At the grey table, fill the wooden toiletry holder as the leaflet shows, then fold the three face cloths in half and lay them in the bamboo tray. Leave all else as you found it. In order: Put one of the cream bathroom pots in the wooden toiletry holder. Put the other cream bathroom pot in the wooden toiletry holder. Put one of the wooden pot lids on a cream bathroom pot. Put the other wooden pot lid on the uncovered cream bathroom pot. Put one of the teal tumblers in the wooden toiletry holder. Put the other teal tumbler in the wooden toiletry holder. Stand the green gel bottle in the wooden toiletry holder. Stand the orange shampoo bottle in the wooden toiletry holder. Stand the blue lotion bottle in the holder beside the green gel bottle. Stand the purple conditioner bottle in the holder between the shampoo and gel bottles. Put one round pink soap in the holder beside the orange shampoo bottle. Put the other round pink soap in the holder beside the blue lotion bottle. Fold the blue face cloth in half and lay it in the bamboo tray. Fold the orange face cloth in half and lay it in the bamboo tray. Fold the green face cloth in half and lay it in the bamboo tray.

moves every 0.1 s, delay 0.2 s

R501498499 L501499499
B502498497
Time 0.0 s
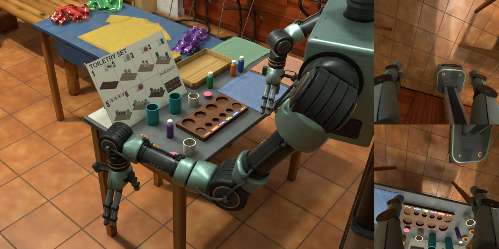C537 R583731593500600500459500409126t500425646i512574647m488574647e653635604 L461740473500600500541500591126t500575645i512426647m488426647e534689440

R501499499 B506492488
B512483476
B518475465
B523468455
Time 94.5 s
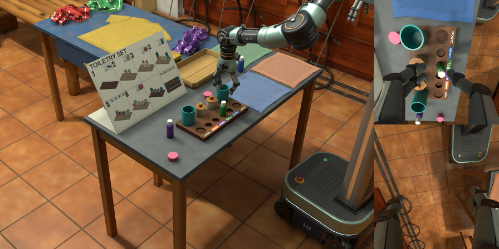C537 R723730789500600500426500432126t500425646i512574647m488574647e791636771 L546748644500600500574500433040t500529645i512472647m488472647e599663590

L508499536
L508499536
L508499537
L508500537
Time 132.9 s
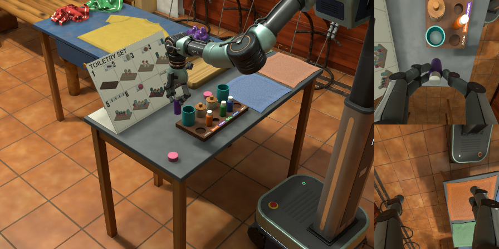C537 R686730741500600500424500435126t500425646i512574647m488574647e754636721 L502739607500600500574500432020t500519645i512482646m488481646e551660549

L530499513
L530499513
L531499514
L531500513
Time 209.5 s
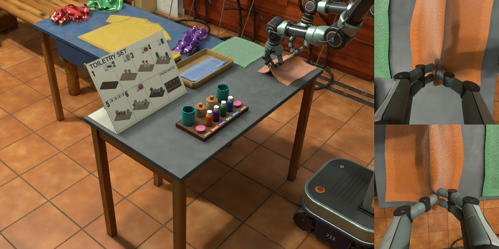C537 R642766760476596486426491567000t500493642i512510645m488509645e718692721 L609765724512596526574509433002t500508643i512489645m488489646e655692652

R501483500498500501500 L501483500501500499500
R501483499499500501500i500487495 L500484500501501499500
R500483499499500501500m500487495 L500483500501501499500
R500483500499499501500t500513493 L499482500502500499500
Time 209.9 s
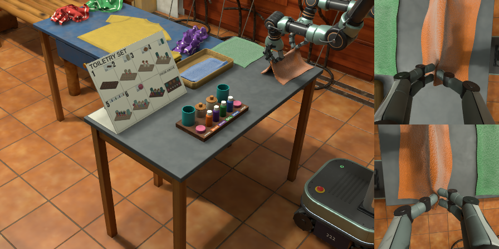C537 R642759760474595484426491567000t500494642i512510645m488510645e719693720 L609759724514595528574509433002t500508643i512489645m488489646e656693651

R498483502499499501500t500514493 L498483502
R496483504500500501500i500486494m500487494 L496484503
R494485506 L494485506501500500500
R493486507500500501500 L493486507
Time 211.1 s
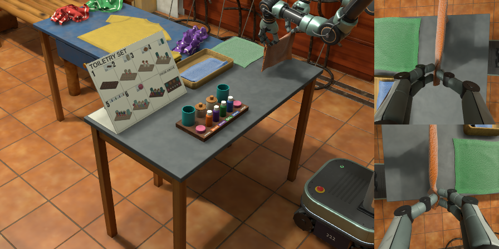C537 R634740768470594484426487566000t500493642i512509646m488509645e713689726 L600740732512594532573513433002t500508643i512489645m488489646e649689656

R492492508502500501500 L491492508501500502500
R491492508 L491493508501500502500
R492494508501500501500 L492494507501500502500
R492493507502500502500 L492493507
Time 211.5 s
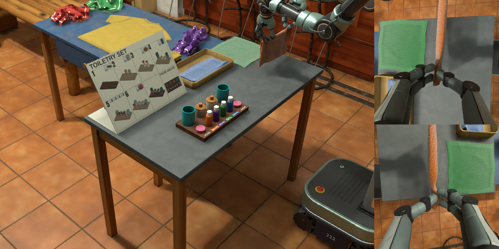C537 R630737772469594486426485566000t500493642i512509646m488509645e710686730 L596737735511594533573515433002t500508643i512489645m488489646e646686659

R493494506 L493494506501500501500t500485493
R493494506501501501500 L493494506501500502500
R494494507501501501500 L493494506m500514494
R494494506502500501500 L494494506501500501500i500515494
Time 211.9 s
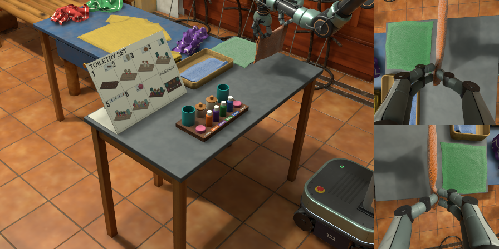C537 R626735775467594488427483566000t500493642i512509646m488509645e707684732 L593735739509594534573517434002t500508643i512489645m488489646e643684662

R494495505 L494495505501500501500
R495496504 L495496504501500501500t500485492
R496495504501500501500 L496495504
R497496503 L497496503
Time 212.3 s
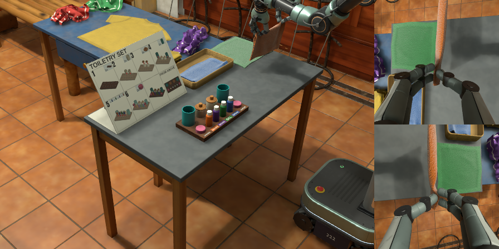C537 R623733778466594490427481566000t500493642i512509646m488509645e705681734 L590733741507593535572519434002t500508643i512489646m488489646e640682663

L499497501500500501500
hold
L501499499
hold
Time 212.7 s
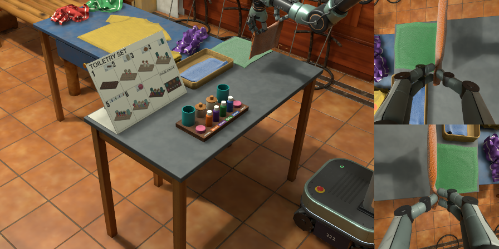C537 R622732779466593490427480565000t500493642i512509646m488509645e705681735 L588732743506593535572520434002t500508643i512489646m488489646e640681664

hold
hold
hold
hold
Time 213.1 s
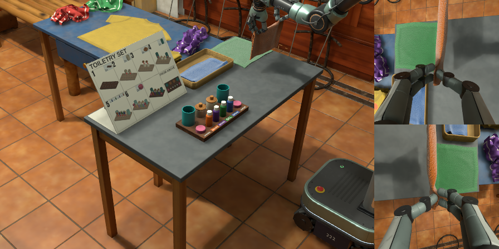C537 R622732779466593490427480565000t500493642i512509646m488509645e705681735 L588732743506593535572520434002t500508643i512489646m488489646e640681664

hold
hold
hold
hold
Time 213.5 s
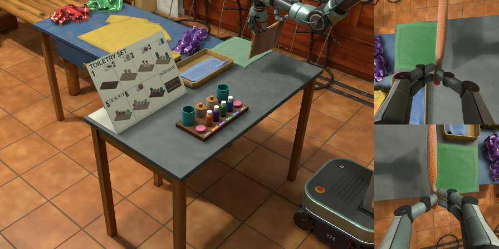C537 R622732779466593490427480565000t500493642i512509646m488509645e705681735 L588732743506593535572520434002t500508643i512489646m488489646e640681664

hold
hold
hold
hold
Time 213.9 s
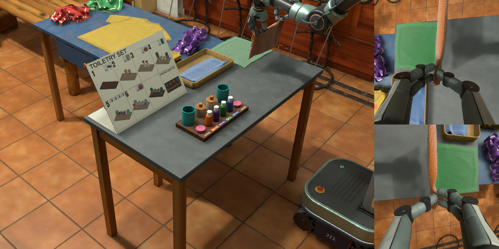C537 R622732779466593490427480565000t500493642i512509646m488509645e705681735 L588732743506593535572520434002t500508643i512489646m488489646e640681664

hold
hold
R499496501501500501500 L499496500501500501500
R498494503 L497493502
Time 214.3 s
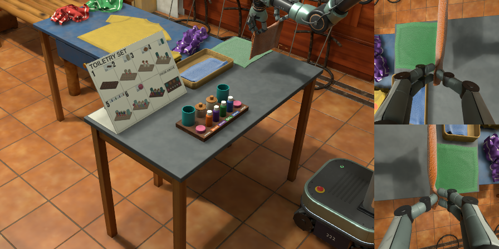C537 R622732779466593490427480565000t500493642i512509646m488509645e705681735 L588732743506593535572520434002t500508643i512489646m488489646e640681664

R496491504502501502500 L496492503502500502500
R496491504503501502500 L496491503502500503500
R496491503503500502500 L497492502502499503500
R497492502502500502500 L498492502
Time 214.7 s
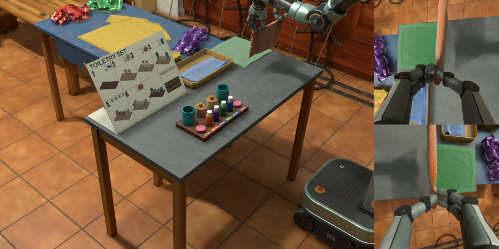C537 R620730781464593493428477566000t500494642i512509646m488509645e704680735 L587730744504593537572523434002t500508643i512489646m488489646e639680664

R499495501 L499495501501500501500
hold
hold
hold
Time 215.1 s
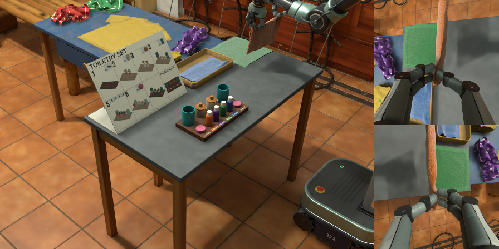C537 R619727782462592495429474565000t500494642i512509646m488509645e704680735 L585727745502592539572526435002t500508643i512489646m488489646e639680665

B501501500
B504505500
B509513500
B515522500
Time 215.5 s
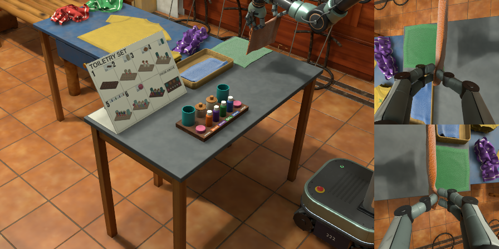C537 R619727782462592495429474565000t500494642i512509646m488509645e703680735 L585727745502592539572526435002t500508643i512489646m488489646e638680665

B522530500
B527537500
B531543500
B534547499
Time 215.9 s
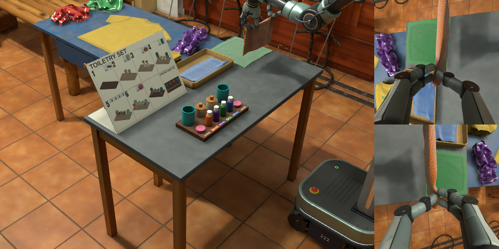C537 R607727779462592495429474565000t500494642i512509646m488509645e688680732 L573727743501592539571526435002t500508643i512489646m488489646e623680662

B538552499
B539554499
B539555500
B539555500
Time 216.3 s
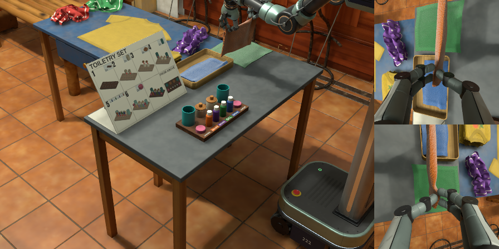C537 R581727774462592495429474565000t500494642i512509646m488509645e662680727 L547727738502592539571526435002t500508643i512489646m488489646e598680656

B538553500
L501499499 B536549500
B533545500
B529539499
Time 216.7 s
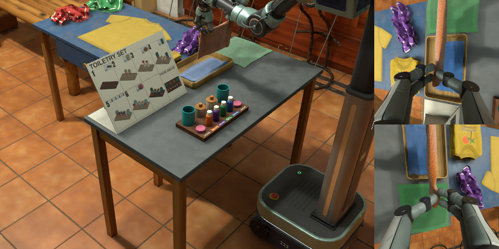C537 R552728768462592495429474565000t500494642i512509646m488509645e634680721 L518728731502592539571526435002t500508643i512489646m488489646e570680650

B524533500
B518526500
B513519500
B506509500
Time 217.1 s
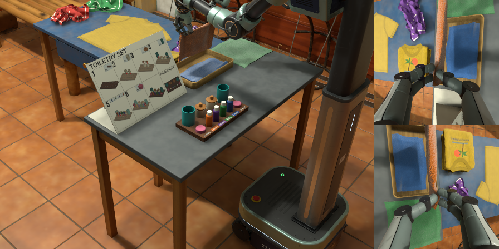C537 R532728764462592495429474565000t500494642i512509646m488509645e616680717 L498728727502592539571526435002t500508643i512489646m488489646e552680647

hold
hold
hold
hold
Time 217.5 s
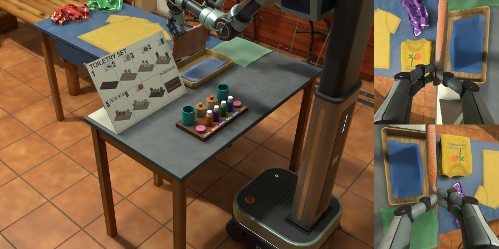C537 R528728763462592495429474565000t500494642i512509646m488509645e613680716 L495728726502592539571526435002t500508643i512489646m488489646e549680646

hold
hold
hold
hold
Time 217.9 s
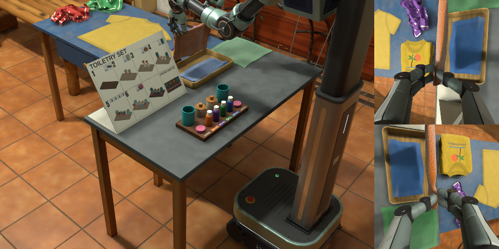C537 R529728763462592495429474565000t500494642i512509646m488509645e613680717 L495728727502592539571526435002t500508643i512489646m488489646e549680646

hold
hold
hold
hold
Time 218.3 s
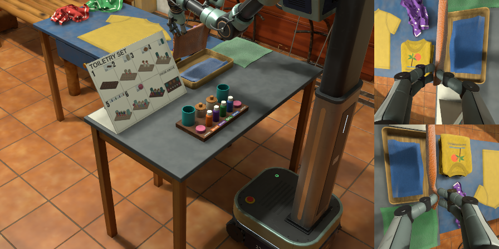C537 R529727763462592495429474565000t500494642i512509646m488509645e613680717 L495728727502592539571526435002t500508643i512489646m488489646e549680646

hold
hold
hold
hold
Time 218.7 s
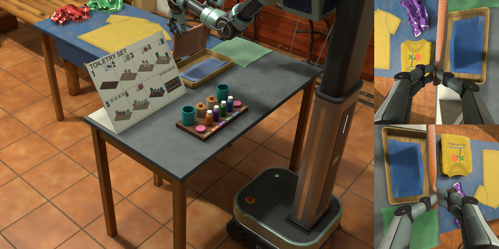C537 R528728763462592495429474565000t500494642i512509646m488509645e613680717 L495728727502592539571526435002t500508643i512489646m488489646e549680646

hold
hold
R501501499 L501501498
R502504498 L502504498500500501500
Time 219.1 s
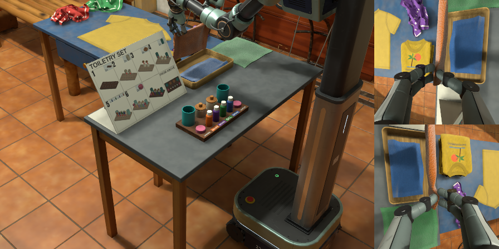C537 R529728763462592495429474565000t500494642i512509646m488509645e613680717 L495728727502592539571526435002t500508643i512489646m488489646e549680646

R502506497501500500500 L502506497
R502507497 L503506497500500501500
R502508497501500500500 L503508497500499501500
R503509497502500500500 L503510497500499501500
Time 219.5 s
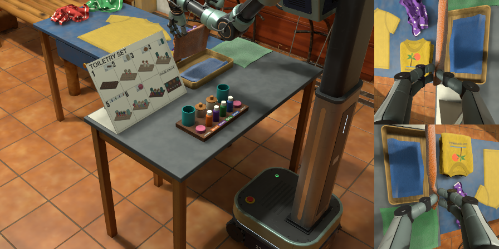C537 R529730763462592496429474565000t500494642i512509646m488509645e614681716 L495730726501592539571526435002t500508643i512489646m488489646e550681645

R503510497 L503511497500500501500
R502511497 L502511497500500502500
R502512497501501500500 L502511497
R502513497 L503512497499500501500
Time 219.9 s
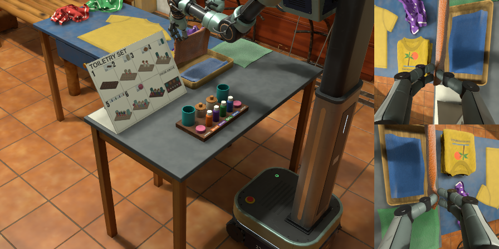C537 R530735762462593497429473565000t500494642i512509646m488509645e615682714 L496735725499592538571527435002t500508643i512489646m488489646e552683644

R503513497 L503513498
R503511498 L503512498
R504511497500500499500 L504511496499500500500
R505511496 L504511495
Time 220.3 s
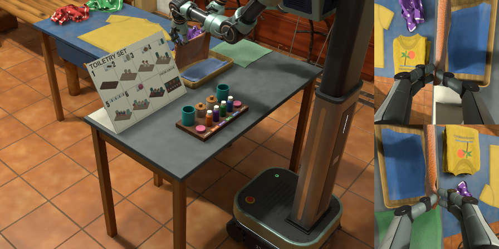C537 R530741761462593498429472565000t500494642i512509646m488509645e616683713 L497741724498593538571528435002t500508643i512489646m488489646e553683644

R505510495 L505510496
R505509496501500499500 L504509496499499500500
R504508496 L504508496
R504507496500500499500 L504507497
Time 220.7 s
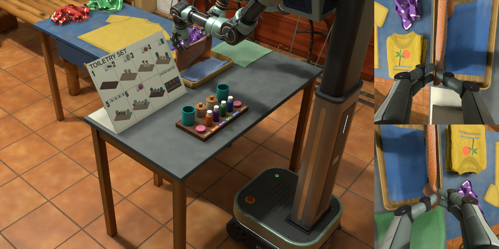C537 R532746760463593498429473565000t500494642i512509646m488509645e617684712 L498746723498593537571527435002t500508643i512489646m488489646e554684643

R503506497 L504506497
R503505498 L503504497
L502502498
hold
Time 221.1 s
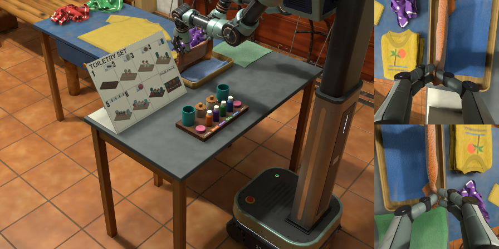C537 R533749758465593498428474565000t500494642i512509646m488509645e617684711 L500749722498593536572526435002t500508643i512489646m488489646e555685642

hold
hold
hold
hold
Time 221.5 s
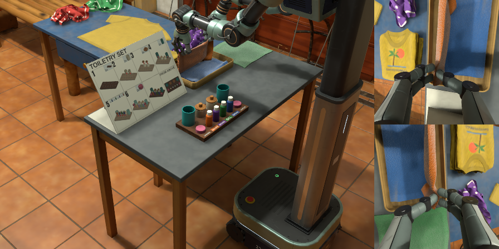C537 R533750758465593498428474565000t500494642i512509646m488509645e617685711 L500750722498593536572526435002t500508643i512489646m488489646e555685642

hold
hold
hold
hold
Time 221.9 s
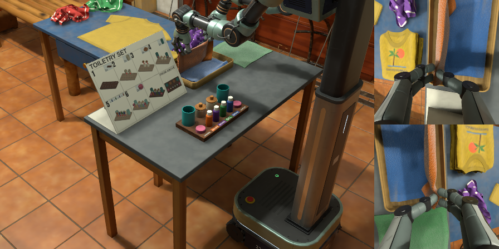C537 R533750758464593498428474565000t500494642i512509646m488509645e617685711 L500750722498593536572526435002t500508643i512489646m488489646e555685642

hold
hold
hold
R501497500 L500497500
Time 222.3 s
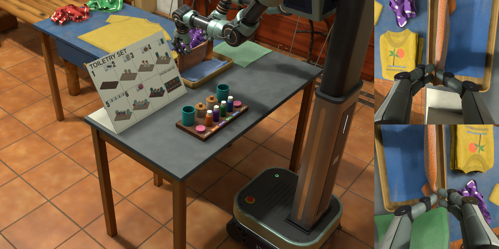C537 R533750758464593498428474565000t500494642i512509646m488509645e617684711 L500750722498593536572526435002t500508643i512489646m488489646e555685642

R500494500 L499496500
R499493501 L498495501
R499492501 L498494501
R499492501 L498493501
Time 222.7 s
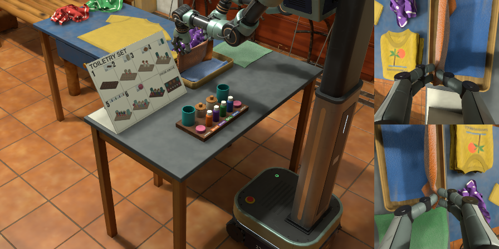C537 R533748759464593498429474565000t500494642i512509646m488509645e617684712 L499749722498593536572526435002t500508643i512489646m488489646e554685643

R498491501500500501500 L498493501
R498490501 L497493502
R498489502 L497492502
R498488502 L497491502
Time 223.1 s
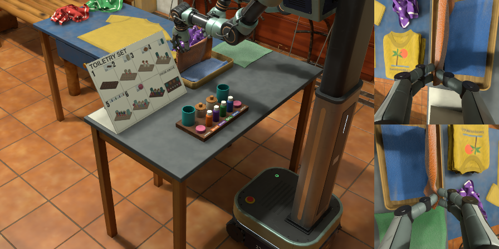C537 R532745759464593498429473565000t500494642i512509646m488509645e616684712 L498746723498593536572526435002t500508643i512489646m488489646e553684643

R497488502500500501500 L497491502501501501500
R497488502 L496492503
R498488502 L496492503
R497488502499500501500 L495493504
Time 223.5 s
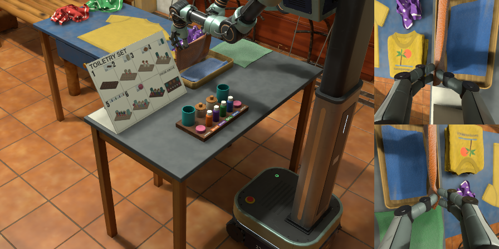C537 R530741761463593498429473565000t500494642i512509646m488509645e615683713 L496743724498593536571527435002t500508643i512489646m488489646e551683644

R496489503 L494495504501500501500
R494491506501500501500 L495500504
R493496507501500501500 L496504503501500501500
R494502505501500501500 L498507502
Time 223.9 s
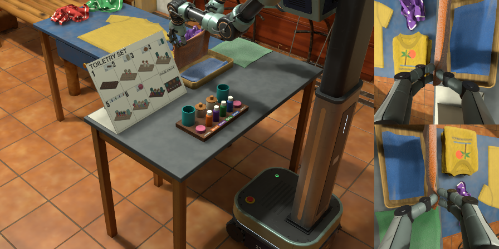C537 R528736762462592498429473565000t500494642i512509646m488509645e614681715 L494741726497593537571528435002t500508643i512489646m488489646e549680646

R497507503 L501509499
R500510500 L503508497
R503510498 L505507495499499500500
R506507495 L507504493
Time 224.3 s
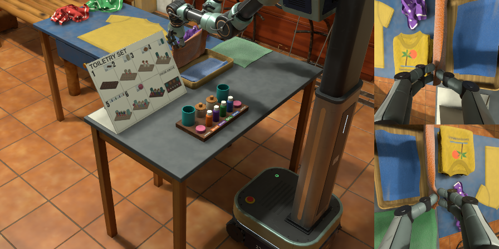C537 R526738764461592499429471565000t500494642i512509646m488509645e612679717 L493745727497593538570529435002t500508643i512489646m488489646e548680646

R509505492500500499500 L509501492
R510502491 L508500492499500500500
R510501491 L508500492
R509501491499500499500 L508500493499500499500
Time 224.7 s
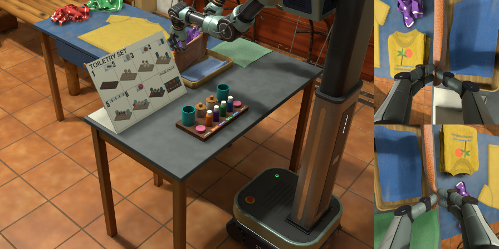C537 R528742762462593499429472565000t500494642i512509646m488509645e614682714 L496747725496593537571528436002t500508643i512489646m488489646e551683644

R509501492 L508501494
R509501492 L507501494
R508501493500500499500 L507501494
R508502493 L506500494500501499500
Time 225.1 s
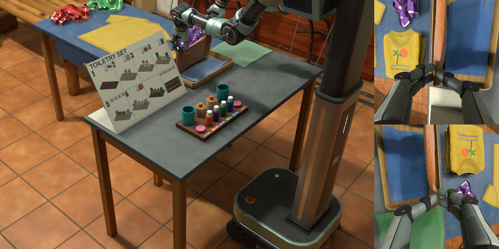C537 R532743759463593498429473565000t500494642i512509646m488509645e617685711 L498748722497593536571527435002t500508643i512489646m488489646e554685642

R506503494 L506501495
R505505496 L504503495499500500500
R503504498 L504503497
R503504498 L503502498
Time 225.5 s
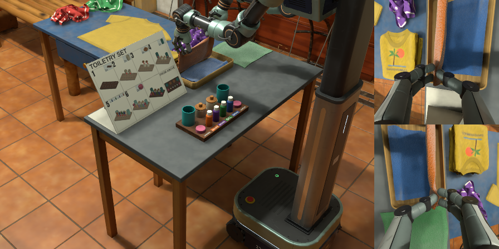C537 R534745756464593498429474565000t500494642i512509646m488509645e619686709 L501749720498594535571526435002t500508643i512489646m488489646e556686641

R503504498500500499500 L502502498
L501501498
hold
L501499499
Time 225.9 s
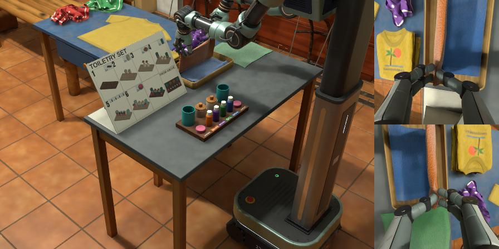C537 R535747756464593498428474565000t500494642i512509646m488509645e619687708 L502750719498594535571526435002t500508643i512489646m488489646e557687640

R501499499
hold
hold
hold
